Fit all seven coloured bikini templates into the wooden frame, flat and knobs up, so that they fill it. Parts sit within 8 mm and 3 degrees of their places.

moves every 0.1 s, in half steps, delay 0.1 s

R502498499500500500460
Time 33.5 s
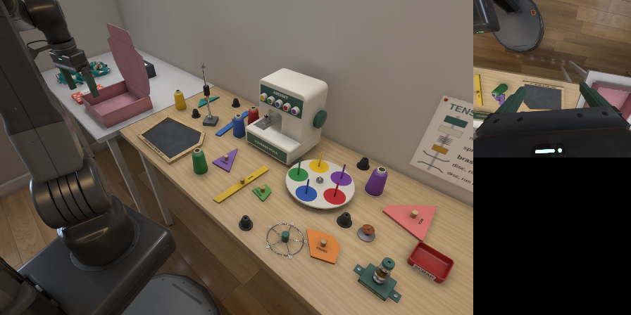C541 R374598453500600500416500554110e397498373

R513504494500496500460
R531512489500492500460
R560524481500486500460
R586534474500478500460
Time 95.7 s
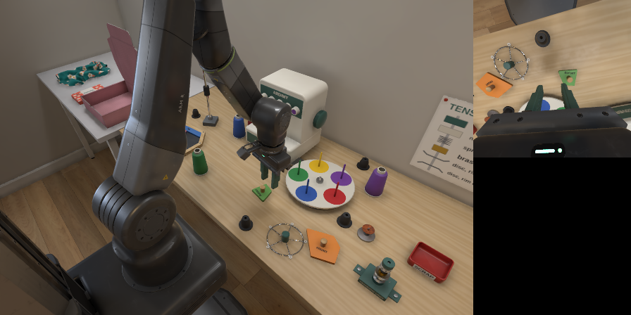C541 R520649389499600500445499583036e481508374

R582506404
R583510405
R583516405
R581522409
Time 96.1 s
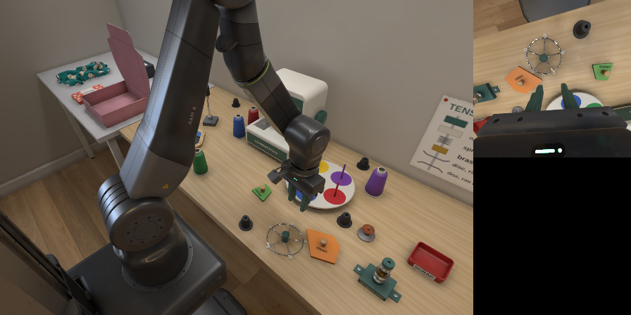C541 R537651369499600501445499583036e494510364

R571534423499502498500
R556544440
R533542466
R513532487
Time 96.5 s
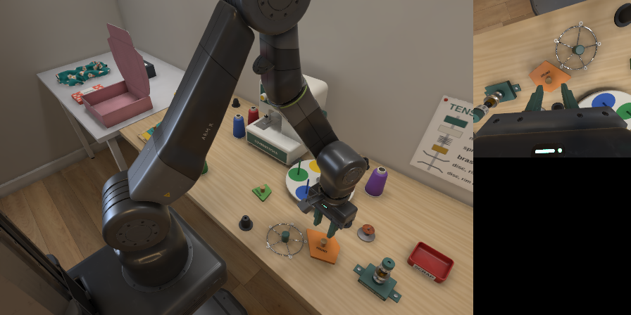C541 R551659354499600500445499584036e508517357

R502516496
hold
hold
hold
hold
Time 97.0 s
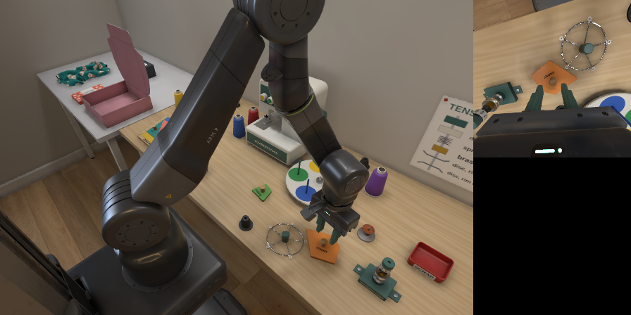C541 R552662353500600500445500584036e513520357

R497498502
R495500503
hold
hold
hold
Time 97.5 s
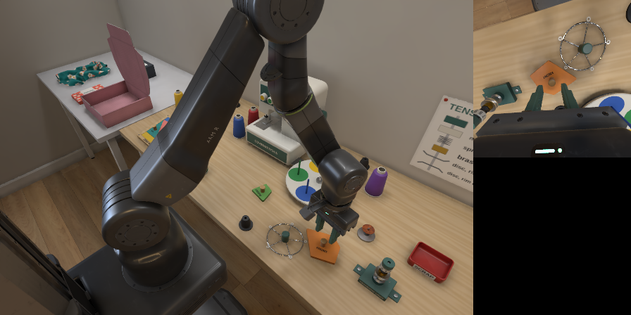C541 R552663353500600500445500584036e512520357

R497518499
R497538499
R498544501
R500534500
R497520499
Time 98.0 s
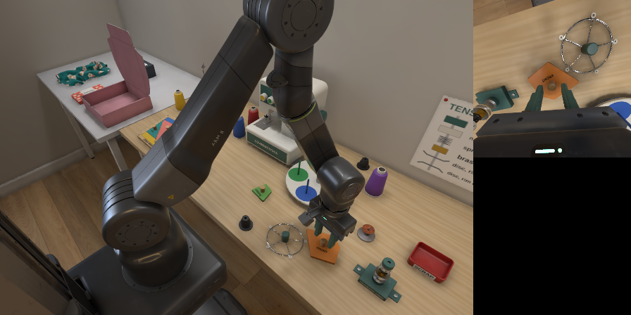C541 R552669353500600500445500584036e517524359

R497510499
hold
hold
R497498499500500500464
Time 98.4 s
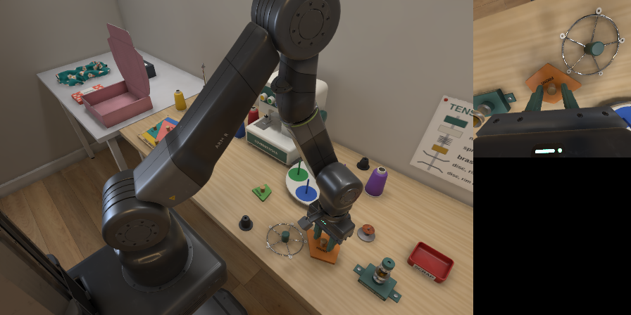C541 R552672353500600500445500584036e519527359

hold
hold
hold
hold
hold
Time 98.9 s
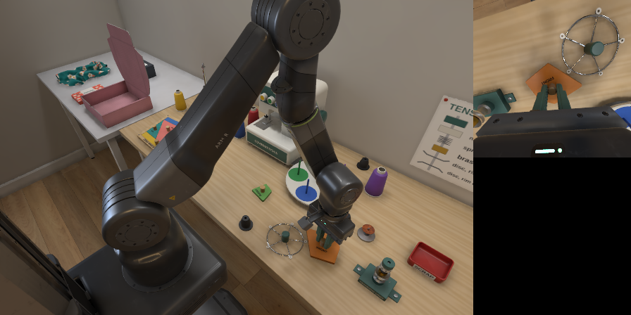C541 R552672353500600500445500584017e519527359

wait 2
R497478502
R494452506
R482422519
R465410538499502498500
